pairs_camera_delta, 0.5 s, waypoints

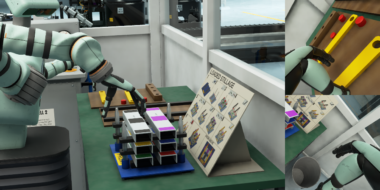R -52 48 1258, 3 97 26, 99 -7 16, 81, tips 13 -10 103, 18 89 104, 3 90 105. L -205 -33 2427, 2 94 34, -99 7 -15, 63, tips 13 -1 105, 17 -77 105, 3 -77 105. Base. Camera 648, -3 -97 -26

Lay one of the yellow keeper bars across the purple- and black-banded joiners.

R: position x=+0 y=+0 z=+0 rotation rx=+0.1 ry=+0.0 rz=+0.0 | L: position x=+2 y=+0 z=-1 grip=+1 thumb thumb_x=+0 thumb_y=+0 thumb_z=+0 index index_x=+0 index_y=+0 index_z=+0 | base forward=+0 left=+0 turn_left=+0.0
